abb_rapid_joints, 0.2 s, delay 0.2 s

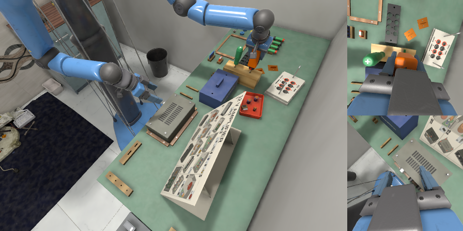R joints -14 -24 122 26 -68 -46, 361 -56 163, 37 50 -78, 82 -57 3, 76. L joints 9 34 59 -22 -90 80, 630 386 179, 1 38 -93, 100 -1 0, 46. Torso joints 816. Base. Camera 785 -396 780, -39 39 -83, 80 59 -9
T_ROB_R: MoveAbsJ [-13.6,-24.5,121.5,25.6,-67.5,-46.0], vmax, fine, tool0;
T_ROB_R: g_MoveTo 76.2;
T_ROB_L: MoveAbsJ [8.9,34.5,59.1,-21.9,-89.5,79.7], vmax, fine, tool0;
T_ROB_L: g_MoveTo 46.1;
Set_torso [816.3];
Set_base [0.0,0.0,0.0];

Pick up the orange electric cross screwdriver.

T_ROB_R: MoveAbsJ [-19.4,-30.4,122.1,34.4,-49.0,-45.3], vmax, fine, tool0;
T_ROB_L: MoveAbsJ [8.9,34.5,59.3,-21.9,-89.6,79.7], vmax, fine, tool0;
T_ROB_L: g_MoveTo 36.6;
